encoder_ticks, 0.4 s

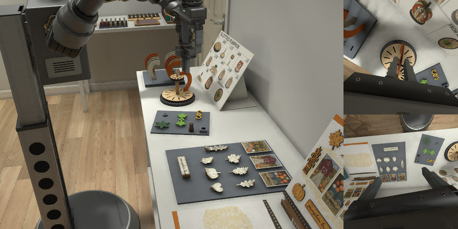R joints 150 40 -134 109 -78 40 146, 454 -358 442, 0 0 -100, 0 100 0, 110. L joints 100 10 -126 74 -60 19 -3, 610 152 143, 0 0 -100, 34 -94 0, 17. Torso joints 790. Base. Camera 81 -1386 783, 25 84 -48, 96 -29 -2
3757,2506,527,3293,1163,2506,3711,110,3191,2157,619,2892,1368,2260,2009,17,790,0,0,2048

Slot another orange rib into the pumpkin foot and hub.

3755,2503,528,3292,1164,2506,3713,110,3267,2260,604,2970,1353,2283,1829,20,790,0,0,2048
